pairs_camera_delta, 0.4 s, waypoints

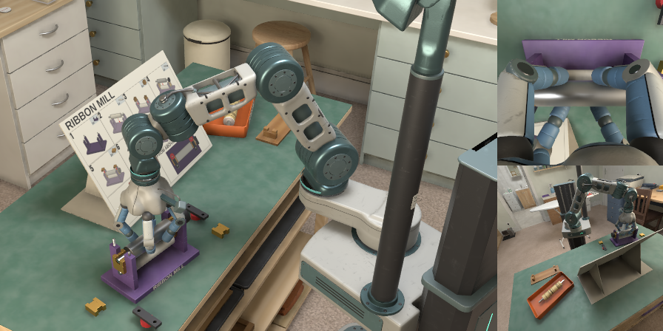R -212 154 1477, -2 81 59, -99 4 -9, 48, tips 0 -33 156, 33 0 157, 0 34 157, -34 0 157. Base. Camera 1090, 2 -81 -59

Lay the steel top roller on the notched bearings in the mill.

position x=+0 y=-10 z=-8 grip=+28 thumb thumb_x=+0 thumb_y=-17 thumb_z=+0 index index_x=+17 index_y=+0 index_z=+0 middle middle_x=+0 middle_y=+16 middle_z=+0 ring ring_x=-16 ring_y=+0 ring_z=+0
